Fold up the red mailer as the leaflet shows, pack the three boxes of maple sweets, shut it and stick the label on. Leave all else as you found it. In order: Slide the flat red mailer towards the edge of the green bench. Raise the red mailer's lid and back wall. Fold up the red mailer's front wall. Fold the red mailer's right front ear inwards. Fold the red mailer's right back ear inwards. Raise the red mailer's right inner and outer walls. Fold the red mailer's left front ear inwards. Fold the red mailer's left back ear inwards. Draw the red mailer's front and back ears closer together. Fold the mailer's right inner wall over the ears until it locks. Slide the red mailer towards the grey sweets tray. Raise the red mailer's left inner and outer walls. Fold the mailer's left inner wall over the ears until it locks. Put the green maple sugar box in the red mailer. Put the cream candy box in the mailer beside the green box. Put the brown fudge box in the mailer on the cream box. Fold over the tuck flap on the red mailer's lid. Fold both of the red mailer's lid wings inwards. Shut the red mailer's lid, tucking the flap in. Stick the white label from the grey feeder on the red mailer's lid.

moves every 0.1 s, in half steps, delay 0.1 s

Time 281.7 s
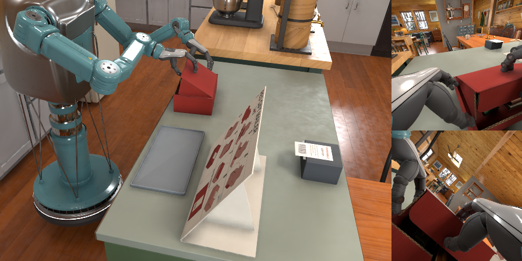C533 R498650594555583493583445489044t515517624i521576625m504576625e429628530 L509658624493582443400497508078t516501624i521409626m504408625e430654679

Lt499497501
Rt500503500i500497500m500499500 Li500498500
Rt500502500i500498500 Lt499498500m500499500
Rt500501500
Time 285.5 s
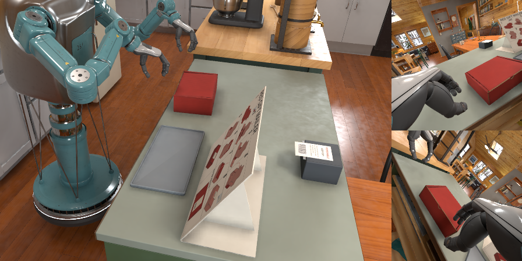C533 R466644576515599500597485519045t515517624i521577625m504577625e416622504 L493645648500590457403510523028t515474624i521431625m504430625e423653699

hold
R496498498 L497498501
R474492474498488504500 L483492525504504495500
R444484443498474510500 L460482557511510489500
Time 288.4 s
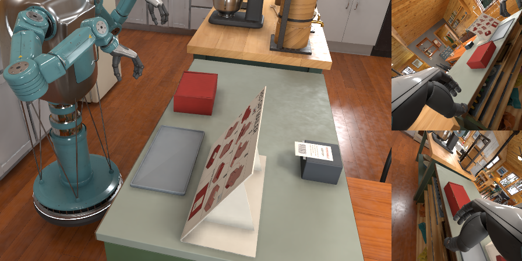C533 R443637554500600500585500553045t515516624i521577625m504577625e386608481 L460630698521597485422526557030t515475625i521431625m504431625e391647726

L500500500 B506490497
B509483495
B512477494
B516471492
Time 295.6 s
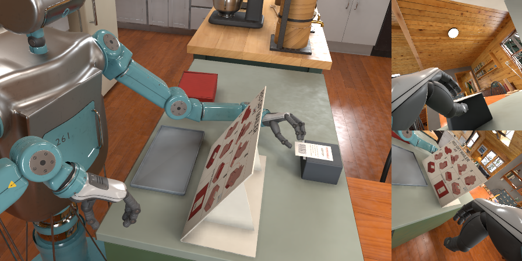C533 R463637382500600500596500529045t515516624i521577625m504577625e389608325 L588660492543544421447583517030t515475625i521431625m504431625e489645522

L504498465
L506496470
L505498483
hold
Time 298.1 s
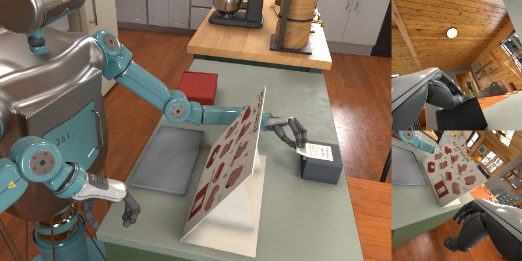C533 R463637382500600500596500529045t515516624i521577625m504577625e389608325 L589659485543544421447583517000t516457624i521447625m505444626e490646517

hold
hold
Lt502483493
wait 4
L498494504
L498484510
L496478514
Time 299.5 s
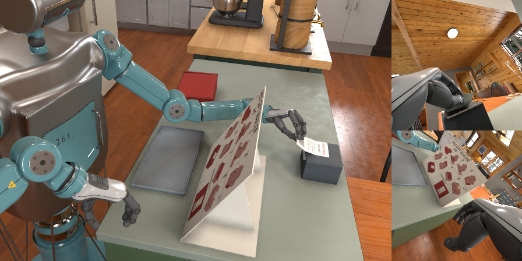C533 R463637382500600500596500529045t515516624i521577625m504577625e389608325 L589653490543544421447583518000t516457624i520447625m504447625e489646520

L504474541
L504472543498500499500
L504470547499500497500
L502468551500500496500
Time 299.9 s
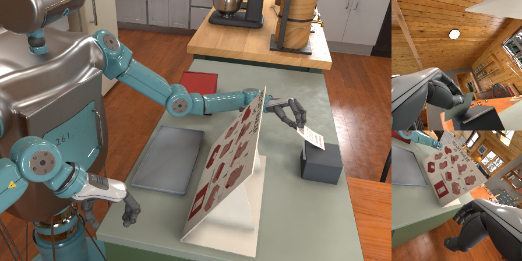C533 R463637382500600500596500529045t515516624i521577625m504577625e389608325 L590647500543544421447583517000t516457624i520447625m504447625e491643525

L501466553498500495500
L501464555498500495500
L501464555498500495500
L500466552498500495500
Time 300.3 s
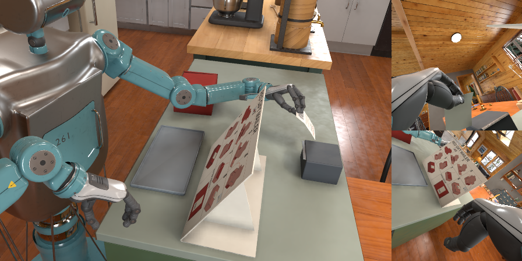C533 R463637382500600500596500529045t515516624i521577625m504577625e389608326 L590640510545541421450585516000t516457624i520447625m504447625e492639530

L500470546500500496500
L501482529
L500492511
hold
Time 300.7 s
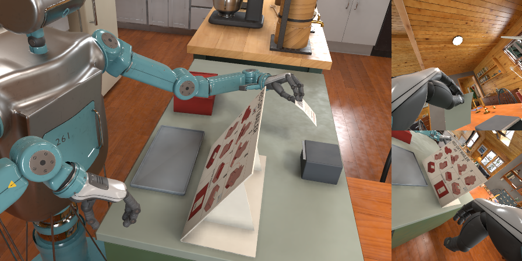C533 R463637382500600500596500529045t515516624i521577625m504577625e389608325 L590635518546540420452587516000t516457624i520447625m504447625e494633535

hold
hold
L487490525
L471480553498498499500
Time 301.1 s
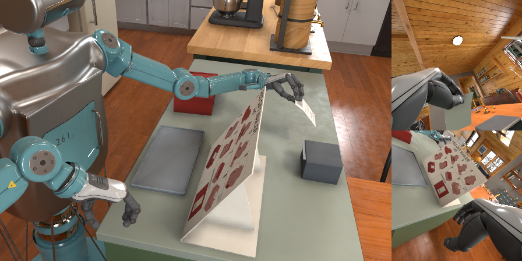C533 R463637382500600500596500529045t515516624i521577625m504577625e389608325 L590635518546540420452586516000t516457624i520447625m504447625e494634535

L457472575498496499500
L450468583500496500500
L448464587500496500500
L447464588500496500500
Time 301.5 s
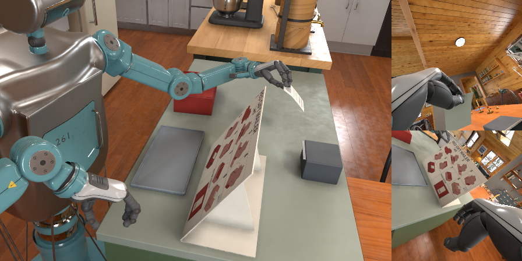C533 R463637382500600500596500529045t515516624i521577625m504577625e389608325 L581628534548539422452587514000t516457624i520447625m504447625e488637542

L445468588i500509496m500504498
L442470586500498500500
L439472583500498500500t501488496
L433476580500498500500t501488495
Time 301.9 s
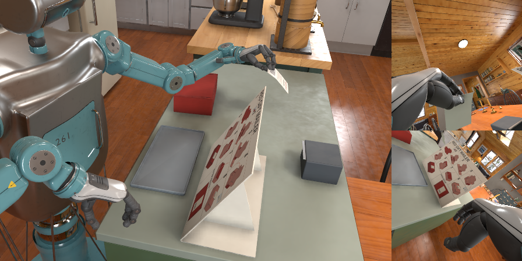C533 R463637382500600500596500529045t515516624i521577625m504577625e389608326 L569622553550539423452587513000t516458624i521447625m504447625e482637552

L428478578
L425482574t501486494i499510495m500505497
L424484572t501484494i499512495m500506497
L425486570t501483494
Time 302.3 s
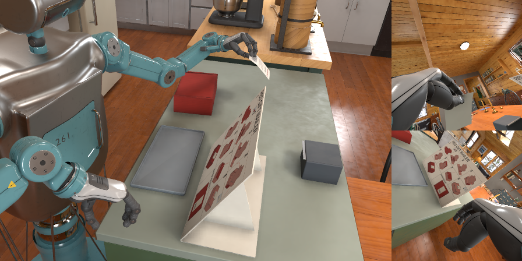C533 R463637382500600500596500529045t515516624i521577625m504577625e389608325 L554617569551539423452587513000t516457624i521447624m504447625e474635561

L431488564t501483493i499512495m501506497
L445490553
L468494530
Lt501486494i499511495m500505497
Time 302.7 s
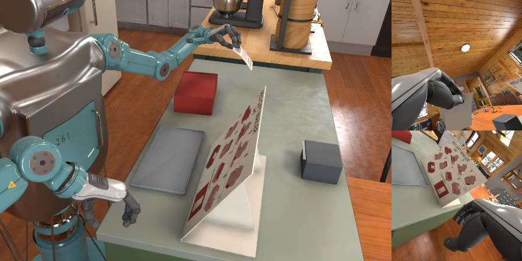C533 R463637382500600500596500529045t515516624i521577625m504577625e389608325 L541615582551539423452587513000t516457624i521447625m504447625e468632568

L500502500t500489496i500509496m500504498
hold
hold
L501500498
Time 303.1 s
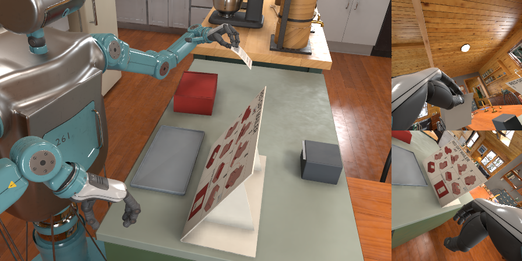C533 R463637382500600500596500529045t515516624i521577625m504577625e389608325 L541615582550539423452587513000t516458624i521447625m504447625e467631568

L502500496 B500501500
hold
L502502496 B499502501
L503500493 B499502502
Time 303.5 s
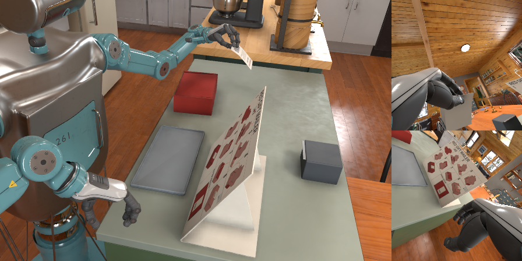C533 R463637382500600500596500529045t515516624i521577625m504577625e390608326 L541615582550539423452587513000t516458624i522447625m504447625e467632568

L504500491 B499503502
L503500488 B498503502
L504500486500502500500 B498504502
L504500486 B498504502
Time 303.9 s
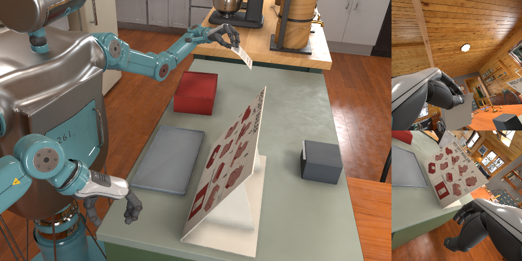C533 R463637384500600500595500530045t515516624i521577625m504577625e390608327 L541615582551540423452587513000t516458624i522447625m504447625e467633569

L507500483 B498505502
L506502481 B498505503
L504500480500502500500 B498506504
L505500478 B497506504
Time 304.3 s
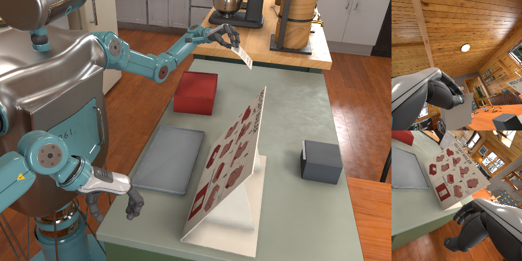C533 R464637388500600500595500531045t515516624i521577625m504577625e392608330 L541615582550540423451586513000t516458624i522447625m504447625e466636571

L508500477 B497507504
L508500475500502500500 B497508504
L510500472e498514490 B497508504
L510500472500502500500 B496508504
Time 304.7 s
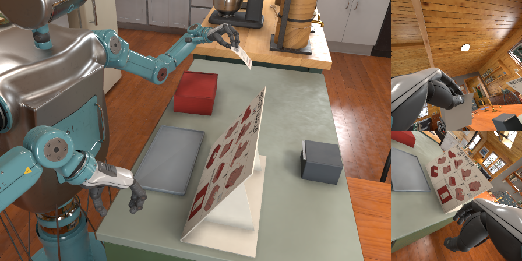C533 R465637392500600500595500532045t515516624i521577625m504577625e393608333 L541615582550540423451586513000t516458624i522447625m504447625e465639572

L507500468 B496509505
L507500468498502499500 B496509505
L510502467498504499500 B496509505
L510500465 B496510506
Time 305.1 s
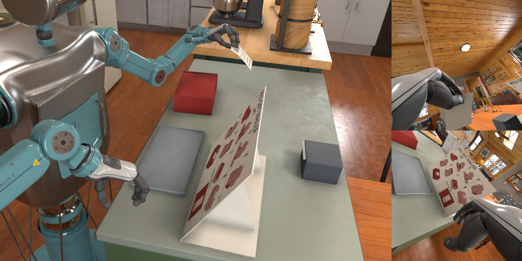C533 R466637397500600500594500533045t515516624i521577625m504577625e395608337 L541615582551539423451586512000t516458624i522447625m504447625e463642574

L511498463500502500500 B496511506
L511500463500502500500 B495511506
L513502460500504500500 B495511506
L511500459 B495512507
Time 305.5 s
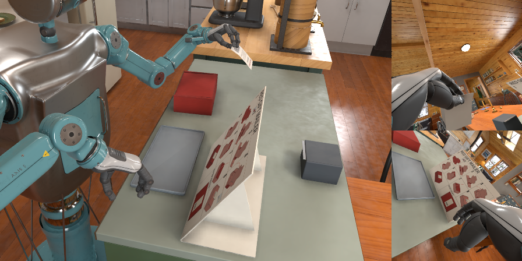C533 R467637404500600500594500535045t515516624i521577625m504577625e397608342 L541615582551539423451587512000t516458624i522447625m504447625e462645577

L512500457500502500500 B495512507
L514500458500504500500 B495512507
L513500455 B494513507
L513500455500502500500 B494513507
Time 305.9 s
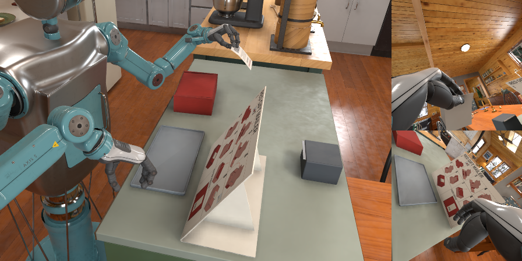C533 R468637411500600500593500537045t515516624i521577625m504577625e400608348 L541615582550540423452587513000t516458624i522447625m504447625e461648581

L513502455500504500500t501488496 B494513507
L514500452 B494514508
L515500450500504500500 B494514508
L514500452 B494514508
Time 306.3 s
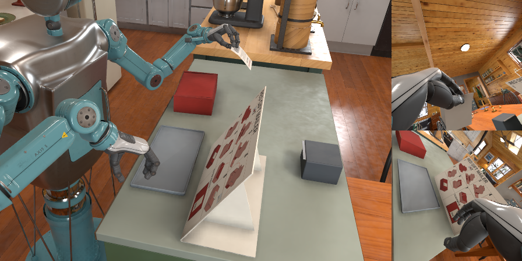C533 R470637421500600500592500540045t515516624i521577625m504577625e403608357 L541615582550540423451586513000t516458624i522447625m504447625e458651586

L515500450498504499500 B494514508
L516500448 B494515508
L515500450500504500500 B494515508
L515500450500504500500 B494515508
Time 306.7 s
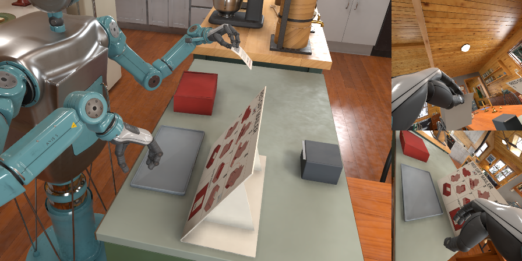C533 R471637428500600500591500542045t515516624i521577625m504577625e405608362 L541615582551539423452587512000t516458624i522447625m504447625e457653588

L514500447500504500500 B493515508
L515500445500504500500 B493515509
L515500445500504500500 B493515509
L516500446500504500500 B494516509
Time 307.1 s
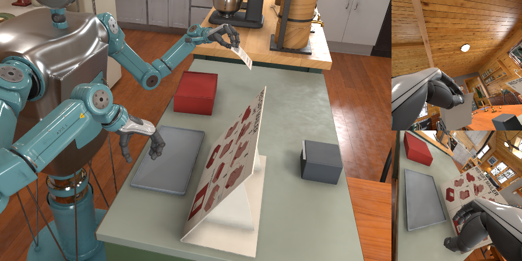C533 R471637438500600500590500544045t515516624i521577625m504577625e407608370 L541615582550540423452587513000t516458624i522447625m504447625e456655593

L516500446 B494516509
L516500446500504500500 B493516509
L515500444 B493516508
L515500444500504500500 B493516508
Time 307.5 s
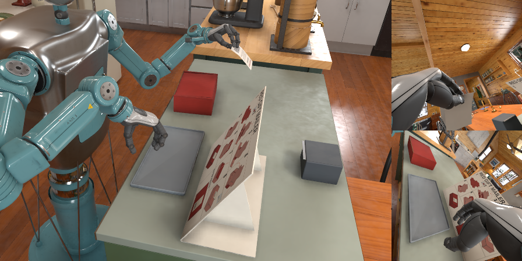C533 R472637448500600500589500546045t515516624i521577625m504577625e410608378 L541615582550540423451586513000t516458624i522447625m504447625e454656598

L517500444500504500500 B493515509
L516500446500504500500 B493515509
L515500445500504500500 B493516509
L515500445 B493516509
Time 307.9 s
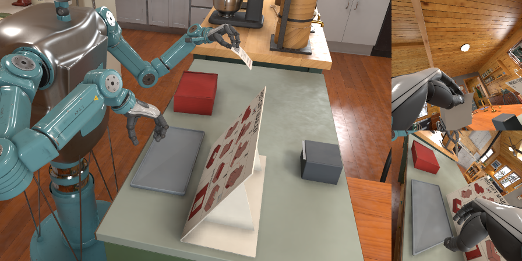C533 R472637458500600500587500549045t515516624i521577625m504577625e412608386 L541615582550540423451586513000t516458624i522447625m504447625e453657602

L515500445498504499500 B493516509
L515498444 B493516509
L517500444500504500500 B494516509
L516500446500504500500 B494515509
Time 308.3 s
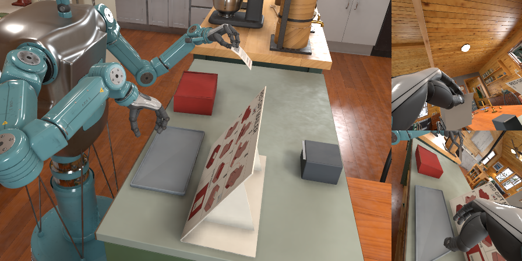C533 R472637468500600500586500551045t515516624i521577625m504577625e414608394 L541615582551539423452587512000t516458624i522447625m504447625e451658606

L516502446500504500500 B493515508
L514500447500504500500 B493515508
L513500449 B494515508
L516500448500504500500 B494515509
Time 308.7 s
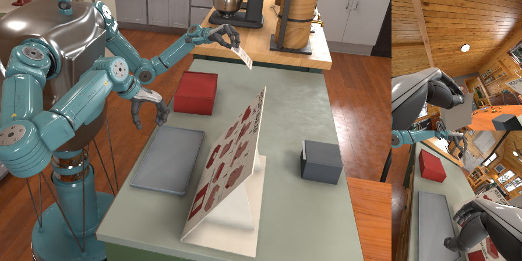C533 R472637477500600500585500553045t515516624i521577625m504577625e416608403 L541615582550539423452587513000t516458624i522447625m504447625e450658610

L516500448 B494515508
L513500449500504500500 B493515508
L514500452 B493514508
L514498452500504500500 B494514508
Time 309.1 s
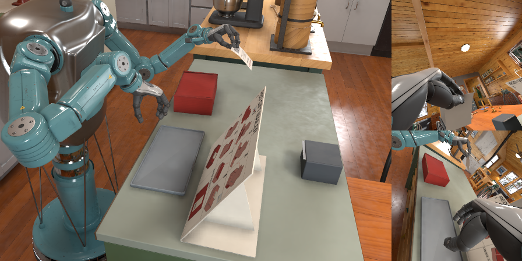C533 R471637487500600500583500556045t515516624i521577625m504577625e417608410 L541615582550539423452587513000t516458624i522447625m504447625e449657614

L514500452 B495514508
L513502453500502500500 B494513507
L513500453500502500500 B494513507
L511498453500504500500 B495513507
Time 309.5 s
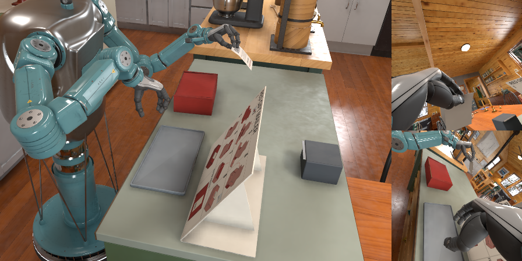C533 R471637496500600500582500558045t515516624i521577625m504577625e419608419 L541615582550539423451587513000t516458624i522447625m504447625e447656618

L514500458 B495513507
L514502458500502500500 B495512507
L511500459500504500500 B495512507
L511500459 B495511506
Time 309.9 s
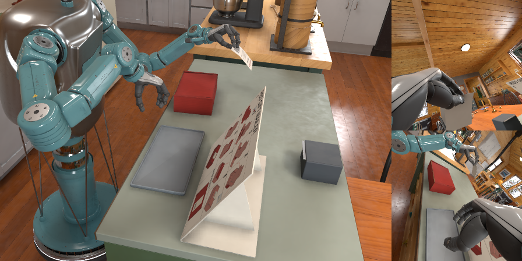C533 R470637503500600500581500559045t515516624i521577625m504577625e419608424 L541615582550539423451587513000t516458624i522447625m504447625e447655620

L512500462500502500500 B495511506
L509498463 B495511506
L509500465500502500500 B495510506
L510500467500502500500 B496510506
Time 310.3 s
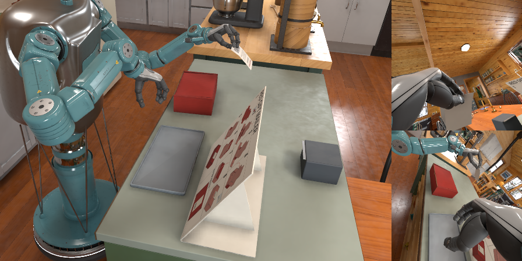C533 R469637510500600500579500561045t515516624i521577625m504577625e420608432 L541615582550539423451586512000t516458624i522447625m504447625e445653623

L510500467500502500500 B496509505
L511500470500502500500 B496509505
L509500469500502500500 B497508505
L507500473500502500500 B497508504
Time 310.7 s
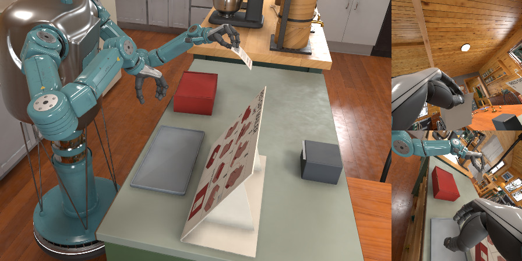C533 R468637515500600500578500562045t515516624i521577625m504577625e421608436 L541615582550539423451586513000t516458624i522447625m504447625e445652624

L509500473500502500500 B497508504
L507500475 B497507504
L505500478500502500500 B497506504
L507500479 B497506503
